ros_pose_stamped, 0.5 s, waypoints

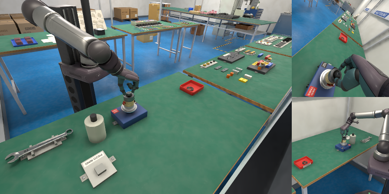R 486 -192 157, 1 0 -100, 50 87 0, 15, tips 16 26 124, 15 69 126, 7 43 74, -10 40 66, -21 39 59. Base. Camera 810 -679 542, -35 74 -58, 89 46 4
pose: {position: {x: 0.4864, y: -0.1925, z: 0.1574}, orientation: {x: 0.258, y: 0.966, z: 0.001, w: 0.004}}
gripper: {position: 0.0152}
thumb: {thumb_x: 0.0155, thumb_y: 0.0258, thumb_z: 0.1239}
index: {index_x: 0.0153, index_y: 0.0687, index_z: 0.1256}
middle: {middle_x: 0.0067, middle_y: 0.0434, middle_z: 0.0739}
ring: {ring_x: -0.0096, ring_y: 0.0405, ring_z: 0.0662}
little: {little_x: -0.0215, little_y: 0.0391, little_z: 0.0594}
base: {forward: 0.0000, left: 0.0000, turn_left: 0.000}

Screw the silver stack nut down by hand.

pose: {position: {x: 0.4861, y: -0.1931, z: 0.1549}, orientation: {x: -0.317, y: 0.949, z: 0.000, w: 0.001}}
gripper: {position: 0.0154}
thumb: {thumb_x: 0.0156, thumb_y: 0.0259, thumb_z: 0.1239}
index: {index_x: 0.0152, index_y: 0.0684, index_z: 0.1256}
middle: {middle_x: 0.0066, middle_y: 0.0435, middle_z: 0.0740}
ring: {ring_x: -0.0096, ring_y: 0.0405, ring_z: 0.0663}
little: {little_x: -0.0213, little_y: 0.0391, little_z: 0.0595}
base: {forward: 0.0001, left: -0.0001, turn_left: 0.000}
